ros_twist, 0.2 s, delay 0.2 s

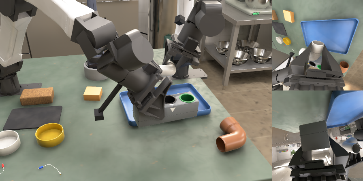R 373 128 82, -10 76 -64, -99 -12 1, 50. L 225 205 130, -3 -40 -91, 22 89 -40, 36. Camera 899 -20 478, -84 15 -53, 18 98 0

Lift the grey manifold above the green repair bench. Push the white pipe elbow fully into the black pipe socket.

right_twist: {linear: {x: -0.075, y: -0.113, z: 0.006}, angular: {x: -0.12, y: 0.25, z: 0.07}}
right_gripper: {position: 0.039}
left_twist: {linear: {x: 0.050, y: -0.029, z: 0.080}, angular: {x: -0.01, y: -0.73, z: -0.79}}
left_gripper: {position: 0.031}
